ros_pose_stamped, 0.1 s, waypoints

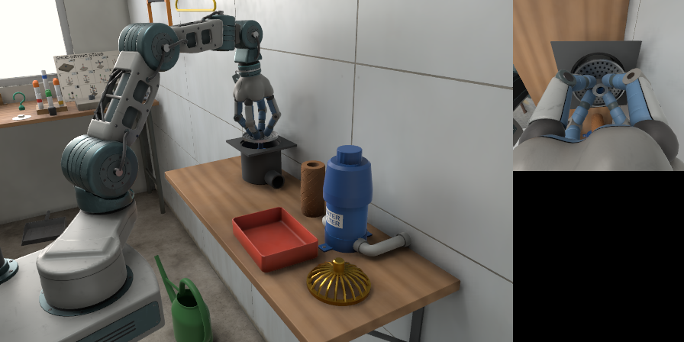R 635 179 145, 10 -3 -99, 51 -86 8, 22, tips 0 -18 157, 22 0 157, 0 23 157, -19 0 156. Base. Camera -103 -670 484, 60 70 -38, 75 -66 -4
pose: {position: {x: 0.6350, y: 0.1790, z: 0.1446}, orientation: {x: 0.963, y: 0.266, z: 0.046, w: 0.027}}
gripper: {position: 0.0225}
thumb: {thumb_x: 0.0000, thumb_y: -0.0183, thumb_z: 0.1566}
index: {index_x: 0.0219, index_y: 0.0000, index_z: 0.1570}
middle: {middle_x: 0.0000, middle_y: 0.0232, middle_z: 0.1572}
ring: {ring_x: -0.0192, ring_y: 0.0000, ring_z: 0.1565}
base: {forward: 0.0000, left: 0.0000, turn_left: 0.000}

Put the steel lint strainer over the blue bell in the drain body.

pose: {position: {x: 0.6344, y: 0.1784, z: 0.1423}, orientation: {x: 0.962, y: 0.266, z: 0.048, w: 0.029}}
gripper: {position: 0.0081}
thumb: {thumb_x: 0.0000, thumb_y: -0.0105, thumb_z: 0.1530}
index: {index_x: 0.0079, index_y: 0.0010, index_z: 0.1499}
middle: {middle_x: 0.0000, middle_y: 0.0073, middle_z: 0.1498}
ring: {ring_x: -0.0062, ring_y: 0.0010, ring_z: 0.1505}
base: {forward: 0.0001, left: 0.0000, turn_left: 0.000}
